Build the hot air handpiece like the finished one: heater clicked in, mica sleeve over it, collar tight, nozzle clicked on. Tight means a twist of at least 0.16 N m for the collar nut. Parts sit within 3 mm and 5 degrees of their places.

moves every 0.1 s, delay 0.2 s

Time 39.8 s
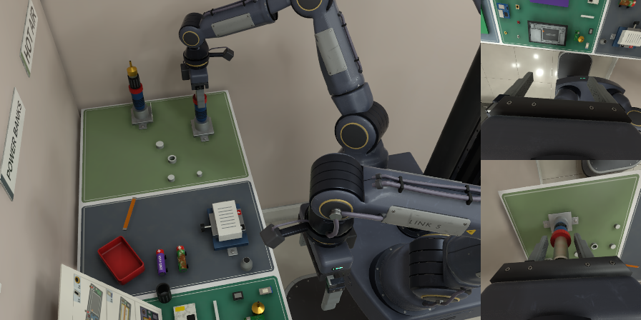C548 R469736516500600500526500403052e540647505 L529685348500600500479500598110e606634337

R501499499500441500500
R501499500500440500500
R501499500500441500500
R501499500500441500500e502505509
R501499499500440500500
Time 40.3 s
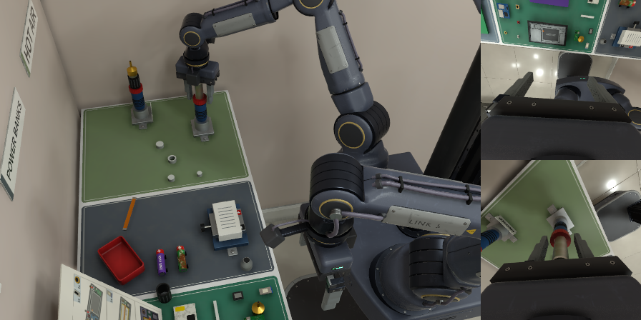C548 R469736516500600500600500491052e542649510 L529685348500600500479500598110e606634337

R501499500500440500500
R501500500500442500500e502506509
R501499499500442500500
R502499499500440500500
R501499499500440500500e503508510
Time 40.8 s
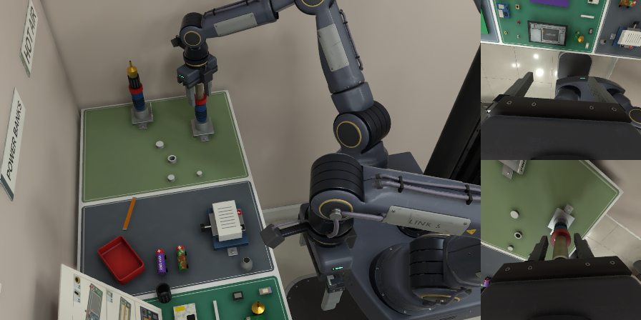C548 R469736516500600500561500580052e543652514 L529685348500600500479500598110e606634337

R501500500500440500500
R501499500500440501500
R501499500500440500500e502508510
R501499500500441500500
R501499500500442500500
